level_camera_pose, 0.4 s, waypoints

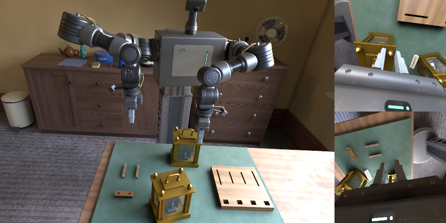R -120 527 835, 0 100 0, -5 0 100, 23. L 186 585 800, 0 100 0, -11 0 -99, 25. Base. Camera 765, 3 50 87, 100 -7 0
R470632459500600500495500600023 L547646450500600500489500401025 B500500500

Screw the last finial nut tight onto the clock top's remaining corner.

R470631459 L546646450500600500573500432025
